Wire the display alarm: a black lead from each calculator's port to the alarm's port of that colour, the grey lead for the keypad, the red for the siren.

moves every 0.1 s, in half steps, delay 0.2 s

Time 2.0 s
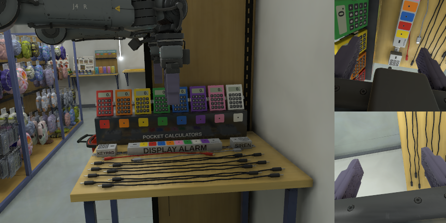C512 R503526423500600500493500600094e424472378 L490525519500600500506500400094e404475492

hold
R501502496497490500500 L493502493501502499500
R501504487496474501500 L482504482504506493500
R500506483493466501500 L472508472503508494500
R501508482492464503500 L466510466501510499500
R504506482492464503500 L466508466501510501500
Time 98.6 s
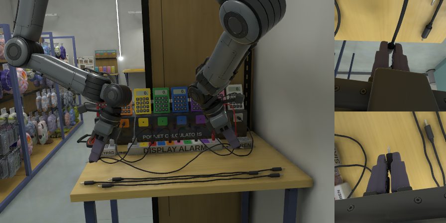C512 R553572468548587507487515402010e540479387 L439576458461592495491491401010e380493485

R421480527516518526500 L505478523499532492500
R419480528516518528500 L505480523499532492500
R417478528514518530500 L503480524499532492500
R417478528514518528500 L504480526499532494500
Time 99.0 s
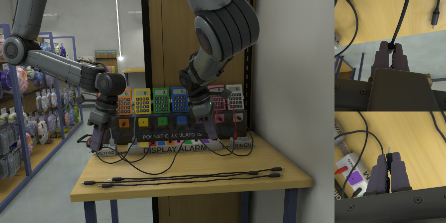C512 R535567474530594513471522407010e527487382 L440570463470595501468491406010e376491493

R419480528516516528500 L504482526501532496500e499498522
R419480528516516528500e430518502 L506482525503532495500
R419480528514518528500e430514504 L508480525503532495500
R417478530516518528500e426510502 L508480525501534496500
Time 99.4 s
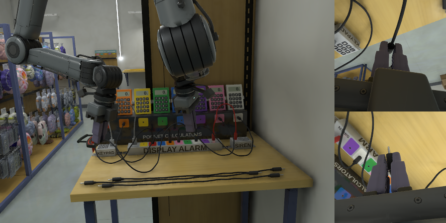C512 R519562479513597520455524414010e508494381 L441566468475597507448492415010e375491499

R415480528516518528500 L506482525501534496500
R417480528516518528500e444504502 L505482523503532495500
R418480534516516528500e450502505 L508480525503532495500
R425486543516516528500e451502513 L507480523502532498500
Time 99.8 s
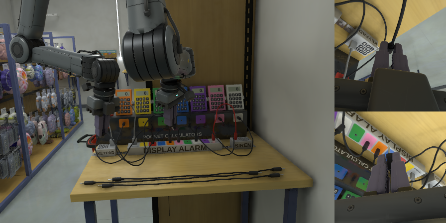C512 R498557486494594532437521425010e492496382 L442561474483597515425497434010e375490506

R431496554516516530500e455502525 L505480523502532498500
R446510562516518528500e464502533 L505480523503534495500
R461528564514518528500 L508480525503534495500
R474552546516516528500 L507482523501532496500
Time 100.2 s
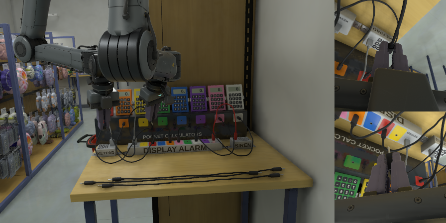C512 R481554496478587545424514436010e482497385 L444557479490597520411500454010e375488512

R486578518516516528500 L507482521501532496500
R497580494513514522500 L507480521501534496500
R502560486508508511500 L509480521501534496500
R504536485503504504500 L506486517502524498500
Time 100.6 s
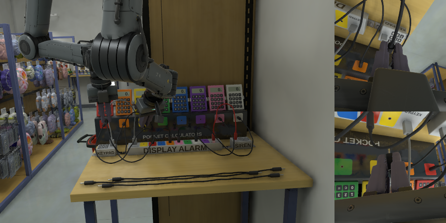C512 R475563506469576557416505447010e478497392 L445553484498597524403504476010e375486521

R505516491 L503494510500510498500
hold
hold
hold
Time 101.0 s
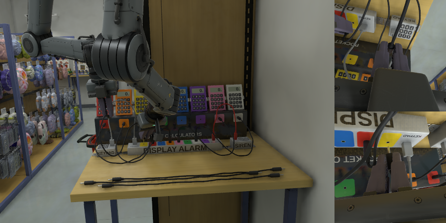C512 R475574503466570562412500452011e478497392 L447549488506597524400507497010e376483526

hold
R500506502
R501510504
R500514502
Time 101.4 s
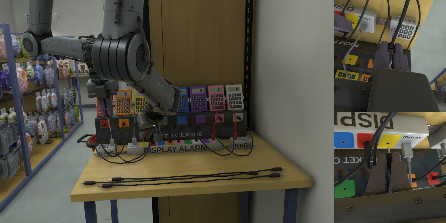C512 R475574503466571562412500452011e478497391 L446549488506597524400507497010e376483527

R500516500498500500500
R500518498
R501522496496500499500
R501526492494500499500
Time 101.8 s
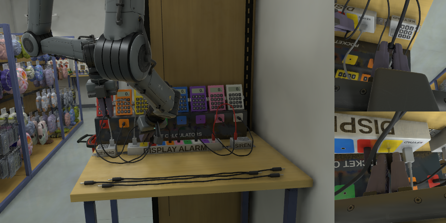C512 R475577504466570562413500452011e479497393 L446549488506597524400507497010e376483526

R503528490492500497500
R501528490
R499520492
R499510496498500500500
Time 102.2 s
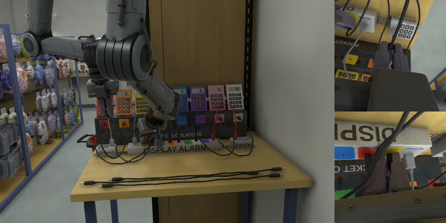C512 R475579504466571561413500451011e480497394 L447549489506597524400507497010e376483527

R500502500500500500500
R500498500500500500500
hold
hold
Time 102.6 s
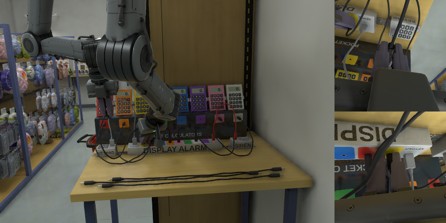C512 R475579504466571562413500451011e480497394 L446550488506597524400507497010e376483527

R500498500500500500510
R500498500500500500506
hold
hold
hold
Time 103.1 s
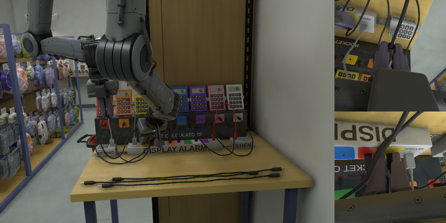C512 R475579504466571562413500452011e480497394 L446549488506597524400507497010e376483526

hold
R510488488497496496500 L525500503
R524464466494490487500e501496462 L567500505497502496500
R539452450489486479500 L597500502
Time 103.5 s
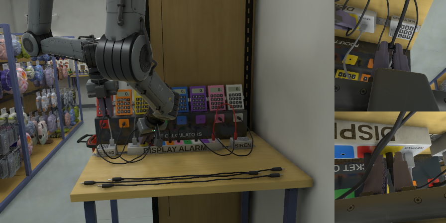C512 R474579503466571562413500451016e479497394 L446549488506597524400507497010e376483526

R551458446487484478500 L604500506499502494500
R560470451486482476500 L595502517505500495500
R567484456486482474500 L584504541512500498500
R572490455484482474500 L553512561518500501500
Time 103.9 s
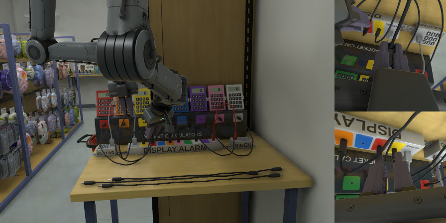C512 R482570494471579553418508443017e482496384 L464550489508597522400509498010e383490516

R574492455484480474500e542496486 L511520581523498503500
R573492457486480474500e540496486 L488530587521496505500
R571492458486482474500 L484546575519496507500
R574494453484482472500 L489552554521496509500
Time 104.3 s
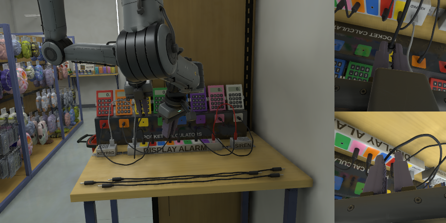C512 R498567484481590540430517430017e492495380 L476552502508593535400509498010e396491522

R574492455484480474500 L495550535527494508500
R573492455484480474500 L497538525527494508500
R574492453484482474500 L499518524527494508500
R571494456486482474500 L499506520519496505500
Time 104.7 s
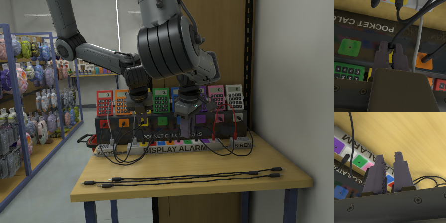C512 R514565474495596528445521419017e502494376 L474563515501586551400503496010e405488532

R571496462486482474500
R554500470489486479500 L498500502
R524500486495494491500
hold
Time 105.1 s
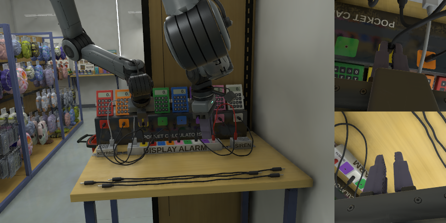C512 R532564464514598517464521409017e514489371 L474566519496578563400500493010e412488531

R500500502
hold
L501500504
L499500508
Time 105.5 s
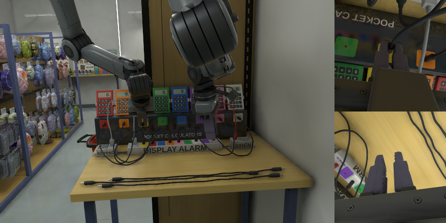C512 R534564462516597516465520408017e517488370 L473566519496578563400500493010e411488531

L498500512
L498500514502500500500
L498500516
L499498522504500501500
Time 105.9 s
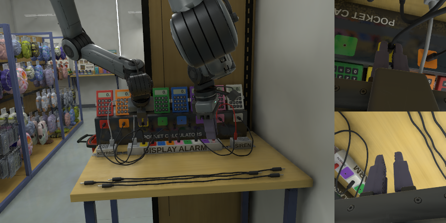C512 R534564462516597516465520408017e517488370 L473566521496578563400500493010e411487532

L498498529506498501500
L498496531506498501500
L497496533508498501500
L497498533
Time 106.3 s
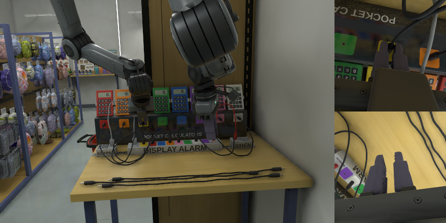C512 R534564462516598516465520408017e517488370 L473566522496577563400500493010e411487533

L499500520504500501500
L499500506500500500500
L500500500498500498500
L500500498
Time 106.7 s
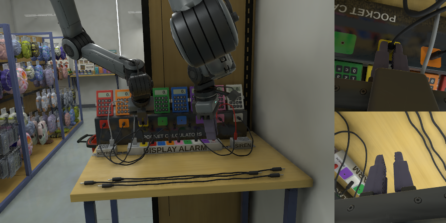C512 R534564462516598516465520408017e517488370 L473566524495577564400500493010e411486534

hold
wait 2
L499500506500500502500
L498500514502498502500
L497500523506498501500
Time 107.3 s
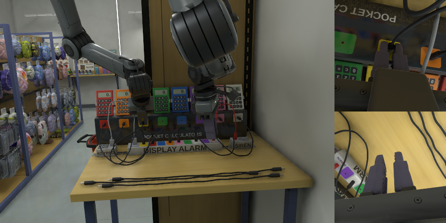C512 R534564463516597516465520408017e517488370 L473566524496578563400500493010e411487534

L498500529508498501500
hold
L497498525
L498500512502500500500
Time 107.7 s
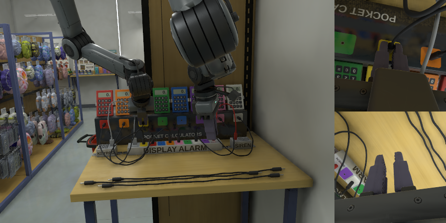C512 R534564461516598516465520408017e517488370 L473566524495577564400500493010e411486534

L500500502498500500500
L500500500498500500500
L500500500
hold
